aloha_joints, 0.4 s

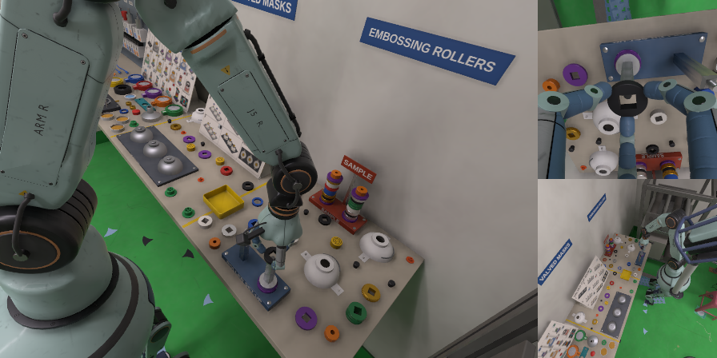R joints 30 13 127 6 34 -90, 313 -189 160, 1 0 -100, 59 81 0, 39, tips 0 -27 147, 24 14 146, -24 14 147. Torso joints 288. Base. Camera 24 -400 678, 57 51 -65, 73 -67 11
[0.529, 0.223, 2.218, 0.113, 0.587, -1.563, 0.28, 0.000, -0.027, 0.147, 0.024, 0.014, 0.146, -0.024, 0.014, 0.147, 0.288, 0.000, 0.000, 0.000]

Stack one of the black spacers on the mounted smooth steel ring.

[0.522, 0.280, 2.233, 0.115, 0.515, -1.576, 0.17, 0.000, -0.020, 0.144, 0.017, 0.009, 0.144, -0.015, 0.008, 0.144, 0.288, 0.000, 0.000, 0.000]
